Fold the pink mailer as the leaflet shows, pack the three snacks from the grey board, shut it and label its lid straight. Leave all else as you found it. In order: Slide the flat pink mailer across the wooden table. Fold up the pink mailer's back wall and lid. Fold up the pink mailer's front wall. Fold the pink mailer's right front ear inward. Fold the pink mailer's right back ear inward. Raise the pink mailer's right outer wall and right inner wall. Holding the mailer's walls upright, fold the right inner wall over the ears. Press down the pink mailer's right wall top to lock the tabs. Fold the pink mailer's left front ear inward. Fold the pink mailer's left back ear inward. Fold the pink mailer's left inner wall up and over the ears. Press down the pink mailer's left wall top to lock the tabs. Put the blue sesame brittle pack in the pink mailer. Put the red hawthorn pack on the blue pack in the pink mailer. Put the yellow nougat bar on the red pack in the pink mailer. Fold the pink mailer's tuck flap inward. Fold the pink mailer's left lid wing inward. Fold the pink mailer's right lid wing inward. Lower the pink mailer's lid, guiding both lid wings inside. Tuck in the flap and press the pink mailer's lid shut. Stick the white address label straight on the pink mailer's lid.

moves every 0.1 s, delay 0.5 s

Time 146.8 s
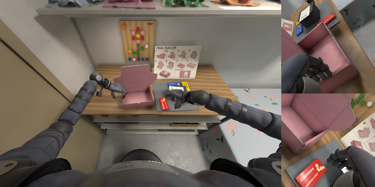C552 R558634338497600506458493591083t515498624i521595626m504595625r488596622l472597606e634577267 L466644355498600500401498486044t515484624i521425625m504424625r487422622l472420610e414610284 E500553

L491480491501486500500i501503500m500500499
L488487487502483499500i501508500m500505499
L487493488502482498500m500506500
L487498489501481498500m500504500
L488499490501481498500
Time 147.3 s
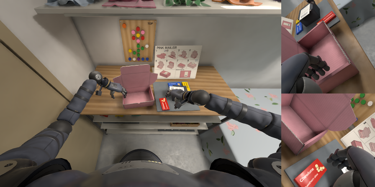C552 R558634338497600506458494591083t515498624i521595626m504595625r488596622l472597606e635577265 L464640353496600499402496481068t515491624i520407625m504409626r487415622l473414610e412609282 E500553

L489498489501481498500
L488497488502481499500
L488498488502481499500
L488498489501481498500
L488498490501482498500e500508476
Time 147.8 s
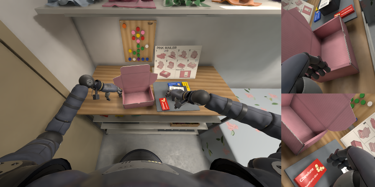C552 R558634338497600506458493591083t515498624i521595626m504595625r488596622l472597606e635577265 L458637347499600501414500449062t515492624i521414625m504414625r487414622l473412610e405613269 E500553

L488498489501482498500
L489498488501481498500
L489498490502482499500
L493499494501489499500
hold
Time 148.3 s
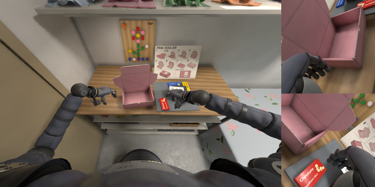C552 R558634338497600506458493591083t515498624i521595626m504595625r488596622l472597606e635577265 L452635342502600504437504422062t515492624i521414625m504415625r487414622l473412610e402616256 E500553

hold
hold
hold
L500500499
B504500500
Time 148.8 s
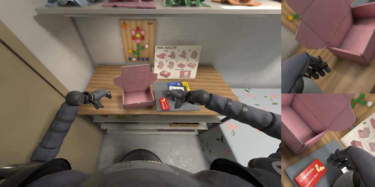C552 R558634338497600506458493591083t515498624i521595626m504595625r488596622l472597606e635577266 L447634338503600507458507410062t515492624i521414625m504415625r487414622l473412610e403618247 E500553

B513500500
B521500500
B521500500
hold
hold
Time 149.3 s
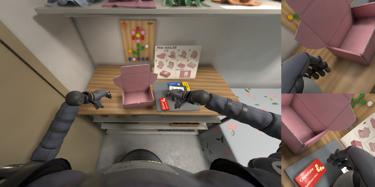C552 R558634338497600506458493591083t515498624i521595626m504595625r488596622l472597606e635577266 L447634338503600507458507410062t515492624i521414625m504415625r487414622l473412610e403618247 E500553

hold
hold
hold
hold
hold
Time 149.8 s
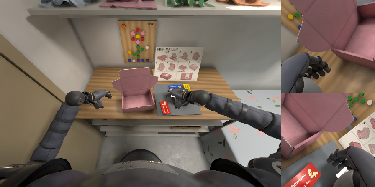C552 R558634337497600505458494591083t515498624i521595626m504595625r488596622l472597606e635577264 L447635337503600506458507410062t515492624i521414625m504415625r487414622l473412610e403618245 E500553

hold
hold
hold
R508501519499503500500t500506500i500496500m500495500r500496500l500496502
R517500537499507500500
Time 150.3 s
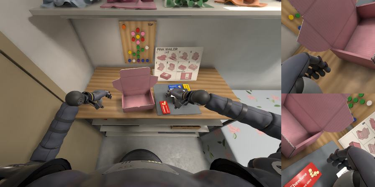C552 R558634338497600506458494591083t515498624i521595626m504595625r488596622l472597606e635577265 L447634337503600506458507410062t515492624i521414625m504415625r487414622l473412610e403618246 E500553

R520500545499508500500t499506500i500496500m500495500
R520500544498508499500t499504500i500496500m500496500r500496500l500497501
R520500544499508499500t500509500
R520500544499508500500t500502500
R520500544499508500500
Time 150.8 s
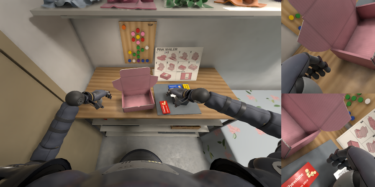C552 R562634345498600505463494593075t516502624i521592626m504592625r488593622l472594607e633578268 L447634338503600506458507410062t515492624i521414625m504415625r487414622l473412610e403618247 E500553

R520499544499507499500t500497500
R520500544499507499500e483499524
R520500544499508499500e481498525
R520500544499508499500e477498527
R518500540499508499500
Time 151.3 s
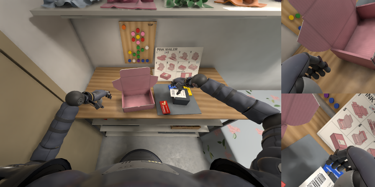C552 R573634369498600502477497597066t515507624i521588626m504588625r488589622l472591608e626580279 L447634338503600506458507410062t515492624i521414625m504415625r487414622l473412610e403618247 E500553

R512499525
hold
hold
R500500499
hold
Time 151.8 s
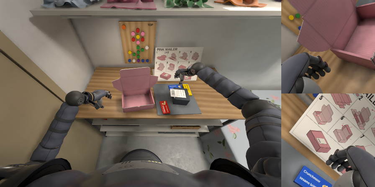C552 R584634392500600499491501600067t515506624i521588626m504588625r488589622l472591608e615580294 L447634338503600506458507410062t515492624i521414625m504415625r487414622l473412610e403618247 E500553

R500505500
R502523500
R505542499501499500500
R505547499
R504542500
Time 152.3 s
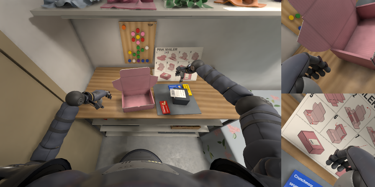C552 R585634395500600500492500600067t515506624i521588626m504588625r488589622l472591608e613579295 L447634338503600506458507410062t515492624i521414625m504415625r487414622l473412610e403618247 E500553

R501535500
R500528499
R500515500
R500505500
hold
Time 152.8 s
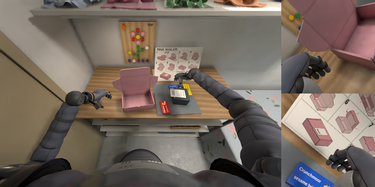C552 R587653395500600500491500600067t515506624i521588626m504588625r488589622l472591608e609587295 L447634338503600506458507410062t515492624i521414625m504415625r487414622l473412610e403618247 E500553

hold
hold
hold
R500499501
hold
hold
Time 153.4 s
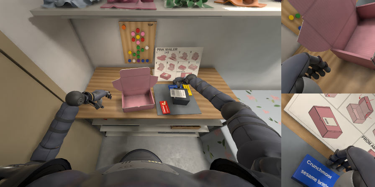C552 R587661394500600500491500600067t515506624i521588626m504588625r488589622l472591608e606590295 L447634338503600506458507410062t515492624i521414625m504415625r487414622l473412610e403618247 E500553

hold
Rt500506500i500496500m500495500r500496500l500493501
hold
Ri500496500m500495500r500496500l500494500
Rt500505500i500496500m500495500r500495500l500496500
Rt500504500i500496500m500495500r500495500l500496500
Rt500504500i500495500m500495500r500495500l500495500
Rt500499500i500495500m501500500r500495500l500495500
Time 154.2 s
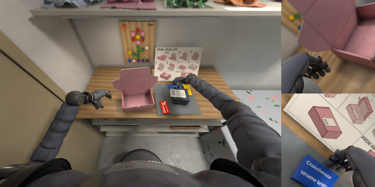C552 R587660395500600500491500600061t515510624i521585626m504585625r488586622l472585609e606590295 L447634338503600506458507410062t515492624i521414625m504415625r487414622l473412610e403618247 E500553

Ri500495500m500501500r500495500l500496500
Rt500504500i500499500m500499500l500499500
Rt500512499i500498499m500497499r500499499
Rt501518498i500496499m500495499r500499499
Ri500494499
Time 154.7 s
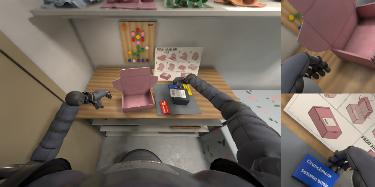C552 R587660395500600500491500600053t515512624i521580626m504580625r488580622l472578609e606590295 L447634338503600506458507410062t515492624i521414625m504415625r487414622l473412610e403618247 E500553

Ri500492499m500495499r500498500l500499500
Rt500515498
R500496500
R500491500t499515498l500499500
R501484500
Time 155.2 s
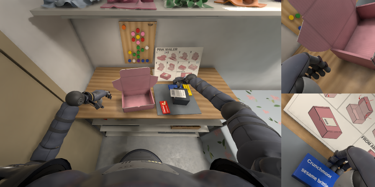C552 R587660395500600500491500600050t516514624i521580625m504579625r488579621l472577609e606590295 L447634338503600506458507410062t515492624i521414625m504415625r487414622l473412610e403618247 E500553

R500477499e511489499
R500479499
R500489500
hold
hold
hold
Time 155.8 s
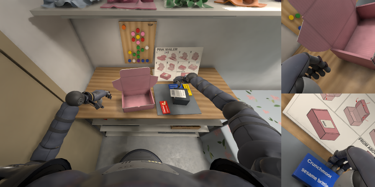C552 R587656395500600501491499600050t515514624i521579625m504579625r488579622l472576609e609587295 L447634338503600506458507410062t515492624i521414625m504415625r487414622l473412610e403618247 E500553

hold
R500478499
R500457499
R497447495
R491453488
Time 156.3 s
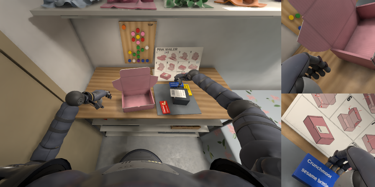C552 R587651395500600500491500600050t515514624i521579625m504579625r488579622l472576609e610586295 L447634338503600506458507410062t515492624i521414625m504415625r487414622l473412610e403618247 E500553

R482469477500499500500
R473486466e517495485
R468497460499499500500
R467499459
R467500458499499501500
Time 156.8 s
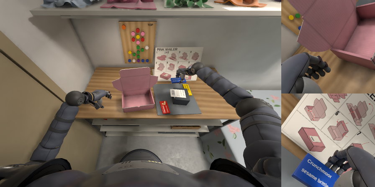C552 R585632392500600501491499600050t515514624i521579625m504579625r488579622l472576609e616579293 L447634338503600506458507410062t515492624i521414625m504415625r487414622l473412610e403618247 E500553

R468499459
R467499460500498500500
R466500461
R462502466
R457503474e485511512
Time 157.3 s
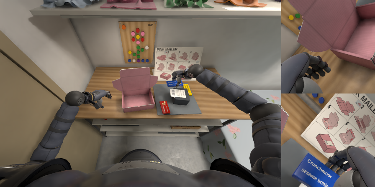C552 R569629372500600501490499599050t515514624i521579625m504579625r488579622l472576609e623579285 L447634338503600506458507410062t515492624i521414625m504415625r487414622l473412610e403618247 E500553

R453505485499499500500
R450506496
R448508503
R449509506500499500500
R449509506e458511522
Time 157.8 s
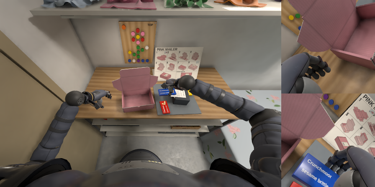C552 R549629353500600501488499599050t515514624i521579625m504579625r488579622l472576609e620584285 L447634338503600506458507410062t515492624i521414625m504415625r487414622l473412610e403618247 E500553

R449508506e457508521
R450508506500499500500
R453511506
R466521505
R481531504
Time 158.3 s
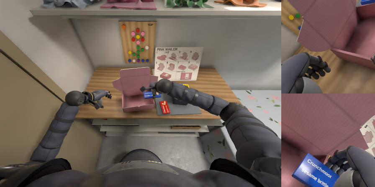C552 R522634354500600500486500599050t515514624i521579625m504579625r488579622l472576609e600593297 L447634338503600506458507410062t515492624i521414625m504415625r487414622l473412610e403618247 E500553

R493537503
R499536503e495510493
R501531502e498508494
R501525501e498507495
R500520500
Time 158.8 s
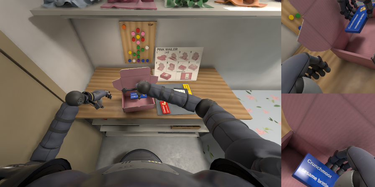C552 R501643357501600500486500599050t515514624i521579625m504579625r488579622l472576609e581598303 L447634338503600506458507410062t515492624i521414625m504415625r487414622l473412610e403618247 E500553

R500516500
R500509500
hold
R500499500
hold
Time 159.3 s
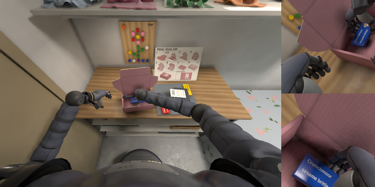C552 R501659358500600500486500599050t515514624i521579625m504579625r488579622l472576609e578603300 L447634338503600506458507410062t515492624i521414625m504415625r487414622l473412610e403618247 E500553

R501500500t499511499i500494500m500496500
Rt500504500i500498500m500499500r500499500
Rt500499500i500501500m500501500r500501500l500501500
Rt500498500i500502500m500502500r500502500l500503500
Rt500497500i500504500m500504500r500504500l500504500
Rt500496500i500504500m500504500r500505500l500505500
Rt500490500i500509500m500509500r500511500l500515499
Rt500492500r500509500
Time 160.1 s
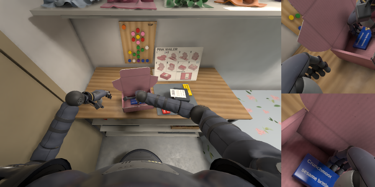C552 R501661358500600500486500599053t515513624i521580625m504580625r487580622l472576609e577604299 L447634338503600506458507410062t515492624i521414625m504415625r487414622l473412610e403618247 E500553

Rm500506500
hold
R500498499
R500490499
R500481498
R500471497
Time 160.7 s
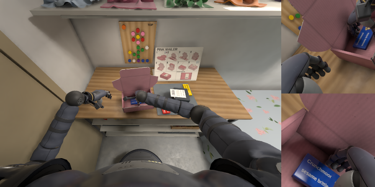C552 R501661358500600500486500599071t515504625i521590625m504589625r487591622l472592608e577604299 L447634338503600506458507410062t515492624i521414625m504415625r487414622l473412610e403618247 E500553

R501466496
R501464497e506487509
R504465496500498500500e509485508
R520473495500490500500e529485501
R539482494500481500500e551483492
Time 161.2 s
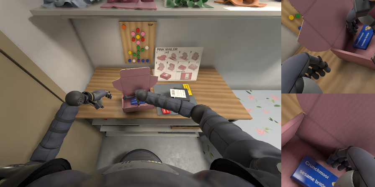C552 R501656357500600500486500599073t515503624i521591625m504591625r487592622l472591608e579602300 L447634338503600506458507410062t515492624i521414625m504415625r487414622l473412610e403618247 E500553

R549487493500477500500e560479485
R551487493499476500500
R550487493499476500500
R548487493500476500500
R544489492499475500500
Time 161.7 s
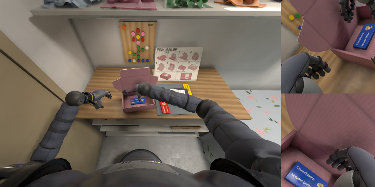C552 R507639355500600501476499597073t515503624i521591625m504591625r487592622l472591608e593594301 L448634338503600506458507410062t515492624i521414625m504415625r487414622l473412610e404618247 E500553

R540491492499474500500
R533496493499473500500
R526500493500473500500
R519503492500473500500
R516504492500473500500
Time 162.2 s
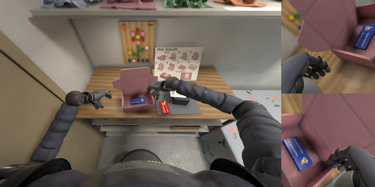C552 R533632351501600501436500577073t515503624i521591625m504591625r487592622l472591608e619580289 L447634338503600506458507410062t515492624i521414625m504415625r487414622l473412610e403618247 E500553

R513505491500472500500
R512505491500472500500
R510506492499473500500
R508507493499475500500
R505504495500484500500
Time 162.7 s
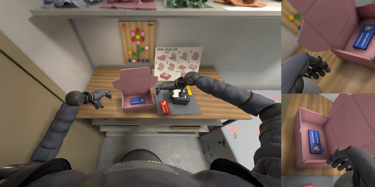C552 R548631347500600501407500537073t515503624i521591625m504591625r487592622l472591608e626575283 L447634338503600506458507410062t515492624i521414625m504415625r487414622l473412610e403618247 E500553

R502501498
hold
hold
R500523500e496505502
R500544499500500499500
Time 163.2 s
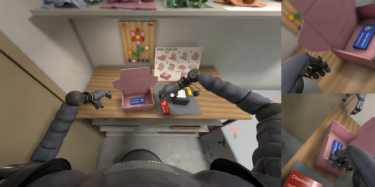C552 R553634342500600500400500490073t515503624i521591625m504591625r487592622l472591608e624577285 L447634338503600506458507410062t515492624i521414625m504415625r487414622l473412610e403618247 E500553

R500549498
R500541499500499500500
R500534499
R500528499
R500516500
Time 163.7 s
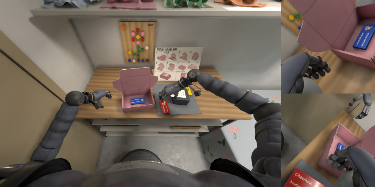C552 R554641342500600500401500488073t515503624i521591625m504591625r487592622l472591608e622580286 L447634338503600506458507410062t515492624i521414625m504415625r487414622l473412610e403618247 E500553

R500505500
hold
hold
Rt500505500i500495500m500495500r500496500l500494501
Rl500494501
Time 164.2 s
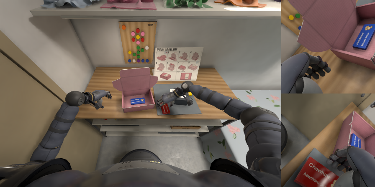C552 R554660342500600500401500488073t515503624i521591625m504591625r487592622l472591608e618587286 L447634338503600506458507410062t515492624i521414625m504415625r487414622l473412610e403618247 E500553

Rt500505500i500495500m500495500r500496500l500496500
Rt500505500i500495500m500495500r500495500l499501499
Rt500504500i500495500m500495500r500495500l499503498
Rt500504500i500495500m500495500r500495500l499505498
Rt500504500i500495500m500495500r500495500l499508498
Rt500499500i500499500m500495500r500495500
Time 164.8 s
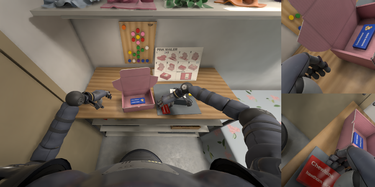C552 R554661342500600500401500488065t515506624i521586625m504587625r487588622l473583611e618587286 L447634338503600506458507410062t515492624i521414625m504415625r487414622l473412610e403618247 E500553

Rt500503500i500499500m501500500r500494500
Rt500509500i500497500m500500499
Rt500516499i500494500m500499500r500498500
Rt500516498i500493499m500497499
Rt500515498i500492499m500496500
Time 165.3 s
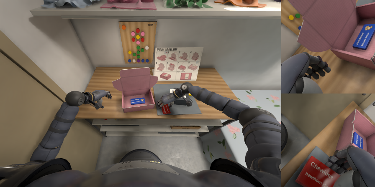C552 R554661342500600500401500488056t515510624i521581625m504581625r488581622l473586610e618587286 L447634338503600506458507410062t515492624i521414625m504415625r487414622l473412610e403618247 E500553

Ri500491499m500495499r500497499
R500497500
R500491500
R500484500t499515498
R500478500
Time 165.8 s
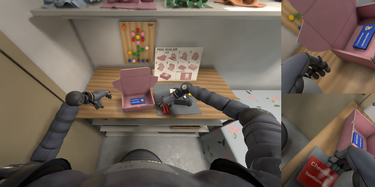C552 R554661342500600500401500488053t516512624i521580625m504580625r487580622l472590609e618587286 L447634338503600506458507410062t515492624i521414625m504415625r487414622l473412610e403618247 E500553

R499479500e506489502
hold
R500498500
hold
hold
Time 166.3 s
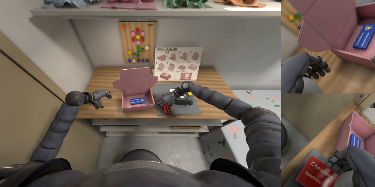C552 R554654342500600500401500488053t516512624i521580625m504580625r487579622l472590609e619585286 L447634338503600506458507410062t515492624i521414625m504415625r487414622l473412610e403618247 E500553

R500477500
R500455500500501500500
R499449502500507500500
R499458503499513500500
R499472505500519500500
R498485507500524500500e510488492
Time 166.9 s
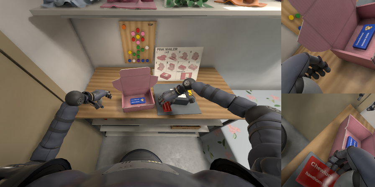C552 R553651342500600500401500488053t516512624i521580625m504580625r487579622l472590609e621581286 L447634338503600506458507410062t515492624i521414625m504415625r487414622l473412610e403618247 E500553

R498493507500526500500
R498496507500526500500
R497499507500526500500
R496500507500526500500
R492501507500526500500
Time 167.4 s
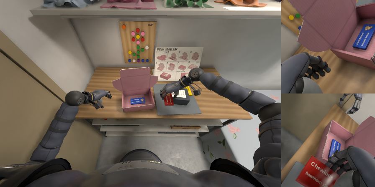C552 R553630344501600500401501510053t516512624i521580625m504580625r487579622l472590609e627573283 L447634338503600506458507410062t515492624i521414625m504415625r487414622l473412610e403618247 E500553

R488501507500526500500
R479502507500526500500
R470504507500526500500
R459505507501523500500
R451507507501519500500
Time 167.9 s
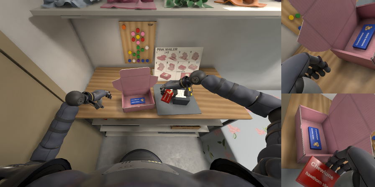C552 R551629348501600500417501555053t516512624i521580625m504580625r487579622l472590609e628572281 L447634338503600506458507410062t515492624i521414625m504415625r487414622l473412610e403618247 E500553

R446509506500517500500e454523531
R446509505500517500500e450521529
R447508504501516500500t498515498r501498500e446520525
R448510504501515500500e444518521
R453515505500514500500
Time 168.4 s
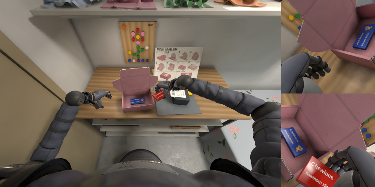C552 R536631351500600500449500586053t515512624i521580625m504580625r487579622l472590609e616582292 L447634338503600506458507410062t515492624i521414625m504415625r487414622l473412610e403618247 E500553

R461521505500512500500
R478530504
R493535503501502500500
R500533502t501515498
R501527501e497507495
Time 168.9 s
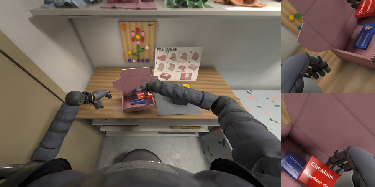C552 R507636354500600500477500597053t514512624i521580625m504580625r488580622l472590609e587592304 L447634338503600506458507410062t515492624i521414625m504415625r487414622l473412610e403618247 E500553

R501521501
R500517500
R500510499
hold
hold
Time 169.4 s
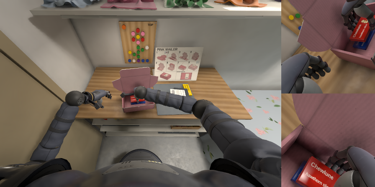C552 R499652356500600500485500599053t514512624i521580625m504580625r488580622l472590609e578599302 L447634338503600506458507410062t515492624i521414625m504415625r487414622l473412610e403618247 E500553

hold
R500501500t500511499i500494499m500497499r500498500
Rt500504500i500498500m500499500r500499500
Rt500499500i500501500m500501500r500501500l500501500
Rt500498500i500502500m500502500r500502500l500502499
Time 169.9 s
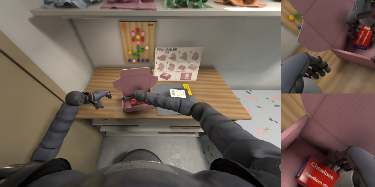C552 R499659357500600500485500599053t515512624i521580625m504580625r488580622l472590609e578601301 L447634338503600506458507410062t515492624i521414625m504415625r487414622l473412610e403618247 E500553

Rt500497500i500503500m500504500r500504500l500504499
R500500500t500496500i500504500m500505500r500505500l500505498
Rt500494500i500507500m500507500r500508500l500507497
Rt500496500i500506500l500502499
Rl500499501
Rl500496502
R500498500
R500490499
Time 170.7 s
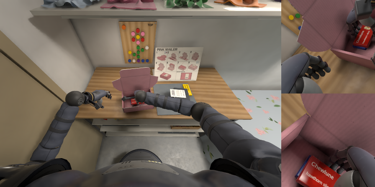C552 R499659356500600500485500599062t515507624i521584625m504585625r488584622l472594607e578601301 L447634338503600506458507410062t515492624i521414625m504415625r487414622l473412610e403618247 E500553

R501481498
R501475497
R501472497
R500470497e504488508
R504472496500502500500e506488507
